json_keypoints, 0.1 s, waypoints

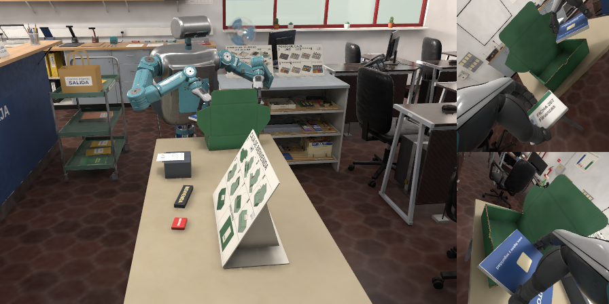R 461 -96 151, -1 0 -100, 97 26 -1, 96, tips 15 -15 122, 21 101 125, 4 102 125. L 427 244 163, 0 0 -100, -87 50 0, 53, tips 16 -6 124, 21 -74 126, 4 -73 125. Base. Camera 2058 -999 715, -77 50 -39, 54 84 0
{"right": {"points": [461.8, -95.7, 270.7, 405.0, -110.5, 151.0, 517.2, -80.8, 150.4], "thumb": [15.0, -14.9, 122.1], "index": [21.2, 101.3, 125.2], "middle": [4.3, 101.6, 125.3]}, "left": {"points": [427.3, 243.7, 282.9, 395.6, 262.1, 162.9, 459.1, 225.3, 162.9], "thumb": [15.7, -5.6, 124.2], "index": [21.1, -74.5, 125.5], "middle": [4.4, -73.4, 125.1]}, "base": [0.0, 0.0, 0.000]}

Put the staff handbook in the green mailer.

{"right": {"points": [475.4, -58.0, 267.2, 422.3, -58.6, 147.2, 528.6, -56.0, 147.3], "thumb": [15.0, 1.0, 126.1], "index": [21.3, 90.1, 127.7], "middle": [4.3, 97.2, 126.0]}, "left": {"points": [427.1, 243.4, 283.1, 402.1, 258.4, 163.1, 452.4, 228.6, 163.1], "thumb": [16.4, -18.5, 124.1], "index": [21.1, -67.4, 124.3], "middle": [4.0, -68.7, 124.1]}, "base": [0.0, -0.4, 0.000]}
